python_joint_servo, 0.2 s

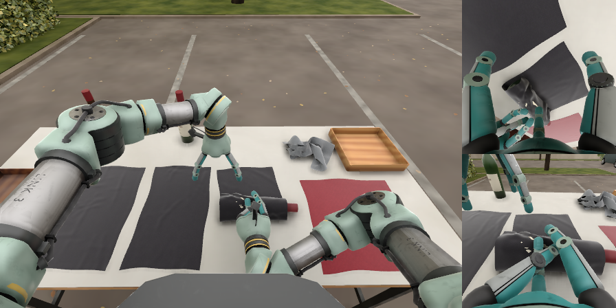R joints 58 19 -120 118 20 -134 -80, 476 -52 907, 97 6 -22, -6 -87 -49, 30, tips 0 34 130, 13 13 155, -15 8 151. L joints 85 10 -100 64 -118 93 26, 588 45 923, -1 0 -100, 100 -1 -1, 142, tips 0 82 147, 71 -41 147, -71 -41 147. Torso joints 434. Base. Head 0 45. Camera 106 0 1472, 71 0 -71, 0 -100 0
right.servo_j([1.007, 0.338, -2.090, 2.056, 0.351, -2.340, -1.392])
right.gripper.move(0.030)
right.move_thumb(0.000, 0.034, 0.130)
right.move_index(0.013, 0.013, 0.155)
right.move_middle(-0.015, 0.008, 0.151)
left.servo_j([1.477, 0.170, -1.741, 1.112, -2.057, 1.631, 0.447])
left.gripper.move(0.142)
left.move_thumb(0.000, 0.082, 0.147)
left.move_index(0.071, -0.041, 0.147)
left.move_middle(-0.071, -0.041, 0.147)
torso.move(0.434)
base.move(0.000, 0.000, 0.000)
head.move(0.002, 0.784)

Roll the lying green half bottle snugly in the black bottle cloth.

right.servo_j([1.008, 0.337, -2.096, 2.046, 0.350, -2.329, -1.389])
right.gripper.move(0.042)
right.move_middle(-0.031, 0.018, 0.156)
left.servo_j([1.464, 0.076, -1.740, 1.029, -2.061, 1.626, 0.461])
left.move_index(0.070, -0.041, 0.147)
left.move_middle(-0.070, -0.040, 0.147)
head.move(0.003, 0.784)
